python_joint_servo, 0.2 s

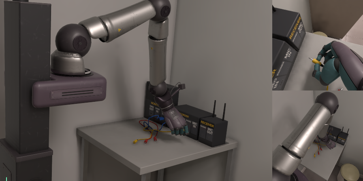R joints 5 68 14 95 77 -33 23, 601 -4 45, 50 27 -82, -5 -94 -34, 1, tips 18 35 106, 19 57 108, 6 45 63, -10 42 56, -22 42 51. Torso joints 830. Base. Camera -484 -1042 556, 60 77 -22, 79 -60 7
arm.servo_j([0.084, 1.195, 0.246, 1.653, 1.349, -0.582, 0.394])
arm.gripper.move(0.001)
arm.move_thumb(0.018, 0.035, 0.106)
arm.move_index(0.019, 0.057, 0.108)
arm.move_middle(0.006, 0.045, 0.063)
arm.move_ring(-0.010, 0.042, 0.056)
arm.move_little(-0.022, 0.042, 0.051)
torso.move(0.830)
base.move(0.000, 0.000, 0.000)

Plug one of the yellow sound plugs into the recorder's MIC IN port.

arm.servo_j([0.134, 1.212, 0.243, 1.568, 1.452, -0.459, 0.059])
arm.gripper.move(0.000)
arm.move_thumb(0.019, 0.040, 0.104)
arm.move_index(0.020, 0.051, 0.105)
arm.move_ring(-0.010, 0.043, 0.055)
arm.move_little(-0.021, 0.041, 0.051)
